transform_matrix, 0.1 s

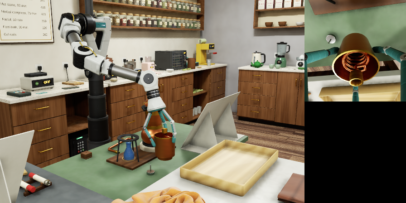R 769 -289 844, 32 -4 -95, 57 80 16, 89, tips 0 -50 199, 46 27 199, -42 26 200. Base. Camera 1516 -1332 1292, -60 77 -20, 79 61 -1
matrix: -0.754 0.573 0.322 0.769 0.594 0.803 -0.036 -0.289 -0.279 0.164 -0.946 0.844; gripper: 0.089; thumb: 0.000 -0.050 0.199; index: 0.046 0.027 0.199; middle: -0.042 0.026 0.200
base: 0.000 0.000 0.000

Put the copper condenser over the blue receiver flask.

matrix: -0.754 0.572 0.322 0.768 0.594 0.803 -0.036 -0.289 -0.280 0.164 -0.946 0.847; gripper: 0.074; thumb: 0.000 -0.018 0.193; index: 0.005 -0.002 0.188; middle: -0.005 0.004 0.191
